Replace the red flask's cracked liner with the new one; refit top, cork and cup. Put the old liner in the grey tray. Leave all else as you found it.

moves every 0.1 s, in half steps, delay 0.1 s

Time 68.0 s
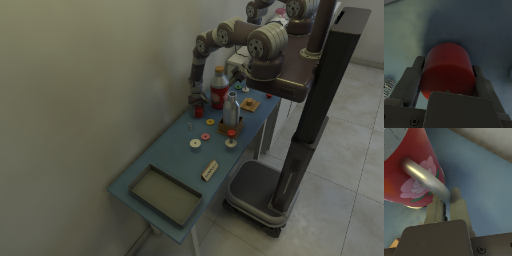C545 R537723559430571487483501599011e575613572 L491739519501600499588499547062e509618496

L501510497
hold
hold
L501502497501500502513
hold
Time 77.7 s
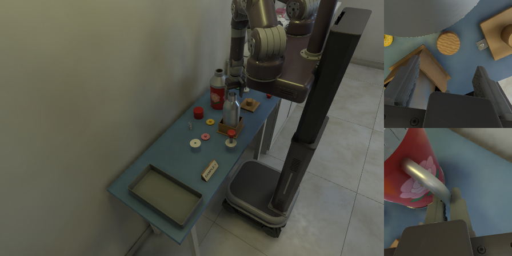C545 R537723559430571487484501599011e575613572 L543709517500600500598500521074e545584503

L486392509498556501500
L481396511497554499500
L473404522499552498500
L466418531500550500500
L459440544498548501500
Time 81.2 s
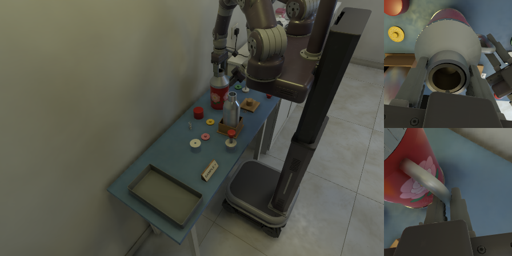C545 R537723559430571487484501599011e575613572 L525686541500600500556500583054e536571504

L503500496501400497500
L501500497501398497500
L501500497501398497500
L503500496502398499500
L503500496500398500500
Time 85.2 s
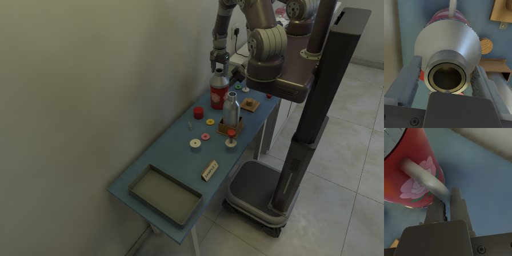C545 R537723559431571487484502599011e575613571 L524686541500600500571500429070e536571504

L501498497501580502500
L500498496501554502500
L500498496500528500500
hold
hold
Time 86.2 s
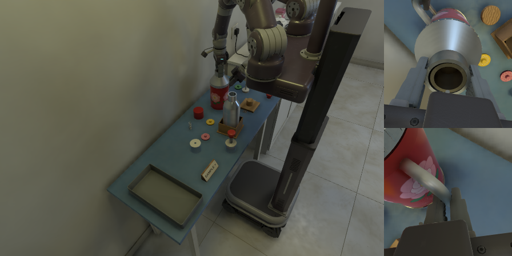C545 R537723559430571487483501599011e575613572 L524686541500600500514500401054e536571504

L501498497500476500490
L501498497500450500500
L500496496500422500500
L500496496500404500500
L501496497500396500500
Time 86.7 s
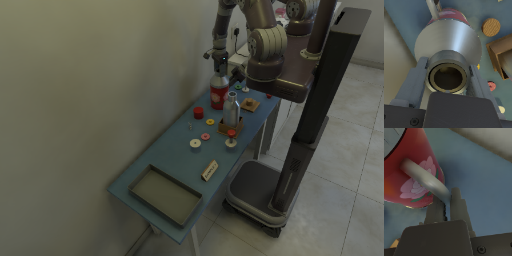C545 R537723559431571487484501599011e575613572 L524686541500600500548500412054e536571504

L501496497500392500500
L499496498500390500500
L499496498502390499500
L501496497502392499500
L501496497502392499500
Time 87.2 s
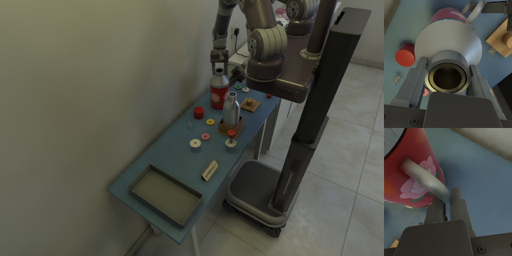C545 R537723559431571487484502599011e575613571 L524686541500600499600500496054e536571504

L499496498502390499500
L499496498502390499500
L499496498502392499500
L499496498502392499500
L498496496502390499500
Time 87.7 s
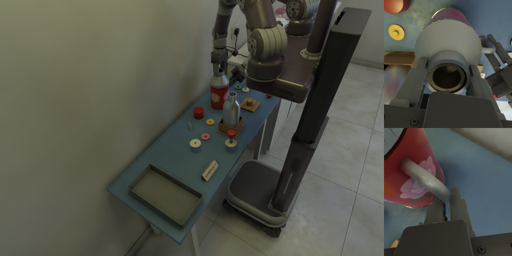C545 R537723559431571487484502599011e575613571 L525686541500600499554501584054e536571504

L498496496502390499500
L498496496502392499500
L499496498502392499500
L499496498502390499500
L501496497502392499500
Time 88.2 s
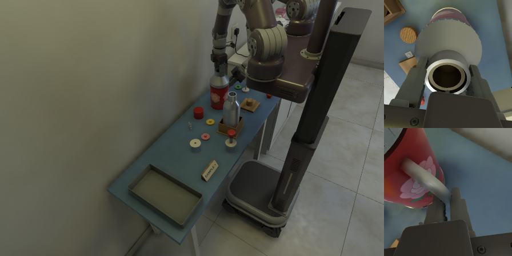C545 R537723559431571487483501599011e575613571 L524685541500600500455501589054e536570504

L500496496502394499500
L498496496500400500500
L498496496500422500500
L500496496500446500500
L500496496501470502500
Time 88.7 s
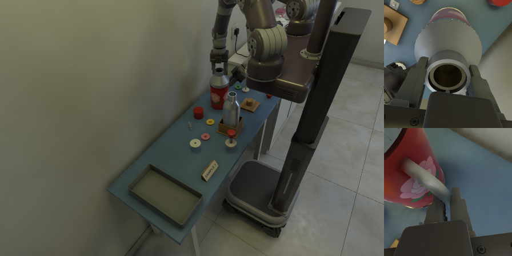C545 R537723559431571487483501599011e575613571 L524685541501600500402501518054e535570504

hold
hold
hold
L498498496500500500516
hold
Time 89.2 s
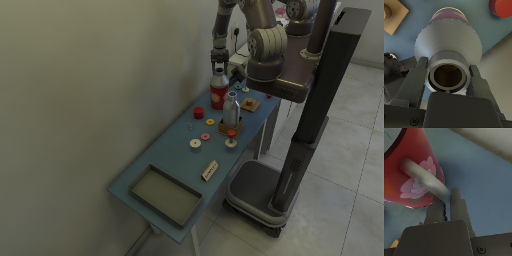C545 R537723559431571487483501599011e575613571 L524685541500600500400500504054e536570504

hold
hold
L503498496501514502500
L501498497500538500500
L501498497500564500500
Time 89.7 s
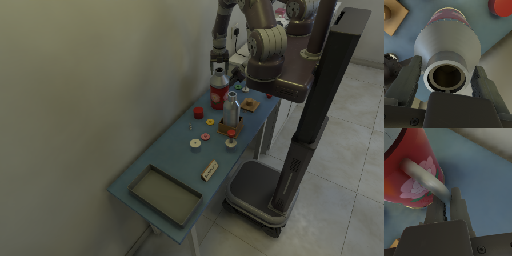C545 R537723559431571487484502599011e575613572 L524685541500600500400500508070e536570504

L501498497500588500500
L501498497500602500500
L501498497501608502500
L500498496501610502500
L500498496500608500500
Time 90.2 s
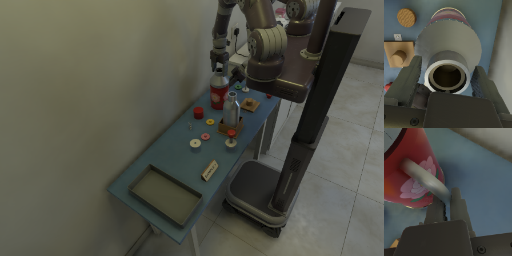C545 R537723559431571487484502599011e575613572 L524685541500600500439500579070e536570504

L501498497500608500500
L501498497500610500500
L501498497500610500500
L501498497500608500500
L501498497501608502500
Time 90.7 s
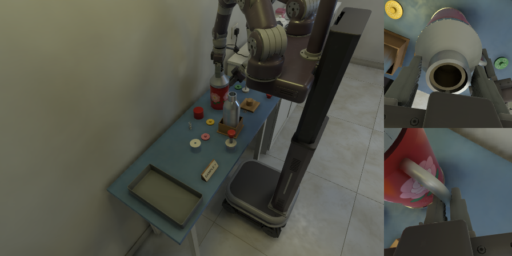C545 R537723559431571487484502599011e575613572 L524685541500600500538500593070e536570504

L500500496501610502500
L500500496500610500500
L501498497498608501500
L499498498501608502500
L501498497501610502500
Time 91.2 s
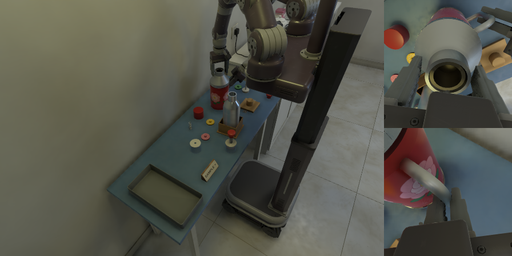C545 R537723559431571487484502599011e575613572 L524685541500600499599500515070e536570504

L501498497500610500500
L501498497500610500500
L500498496501608502500
L500498496501604502500
L501498497500588500500
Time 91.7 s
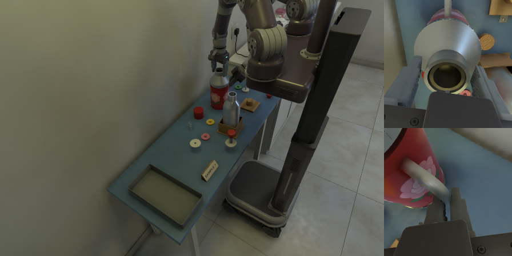C545 R537723559431571487484502599011e575613572 L524685541500600500563500422070e536570504

L501498497500566500500
L501498497501542502500
L501498497501518502500
hold
hold
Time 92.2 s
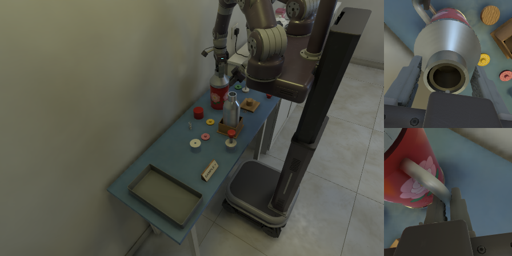C545 R537723559431571487484502599011e575613572 L525685541500600500514500401070e536570504

L501498497500500500460
L501498497500500500460
L500498496500500500460
L500498496500500500490
L500498496500496500490
L500498496500474500490
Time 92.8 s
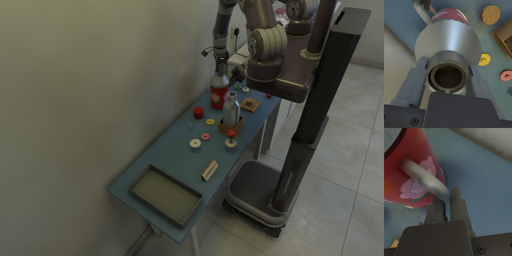C545 R537723559430571487483501599011e575613571 L525685541500600500514500401054e536570504

L500498496499448498500
L500498496499424498500
L500498496499404498500
L500498496499394498500
L500498496499392498500
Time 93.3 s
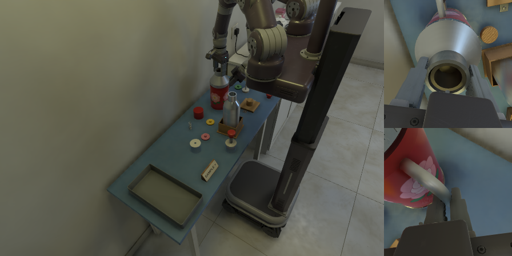C545 R537723559431571487483501599011e575613571 L524685541500600500564500423054e536570504

L502498495499390498500
L502498495499390498500
L500498496501392497500
L500498496501392497500
L500498496501390497500
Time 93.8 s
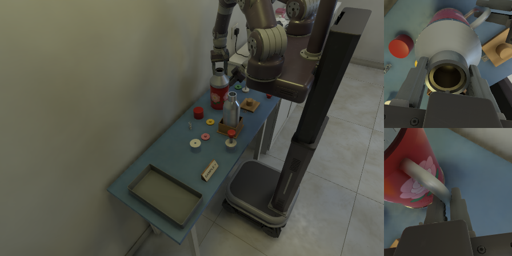C545 R537723559430571487483501599011e575613571 L524685541500600500599500516054e536569504

L503498496501390497500
L503498496501392497500
L501496497501392497500
L501496497501390497500
L501496497502390499500
